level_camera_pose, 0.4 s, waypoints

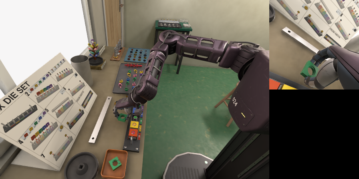R -40 516 434, 0 100 0, -95 0 31, 32, tips 13 17 104, 20 61 105, 6 61 105, -8 34 49, -18 34 43. Camera 568, 2 63 78, 100 -3 0
R490629359500600500405500531032t500500500i500500500m500500500r500500500l500500500

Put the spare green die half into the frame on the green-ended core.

R504627362500600500401500515017t501512498i499493499m500494498r500501499
